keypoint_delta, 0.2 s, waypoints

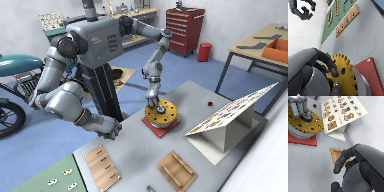R -170 477 313, 0 100 0, 100 0 0, 7, tips 17 30 108, 25 63 109, 6 44 74, -13 40 67. L 31 564 553, 27 93 -26, 47 11 88, 9, tips 17 -29 108, 25 -64 109, 6 -44 75, -13 -40 66. Base. Camera 668, -4 66 75, 100 6 0

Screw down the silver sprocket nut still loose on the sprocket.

R500500500496500500505500500t500500500i500500500m500500500r500500500 L499500499502500501503500500t501500501i500500500m500500500r500500499 B500500500
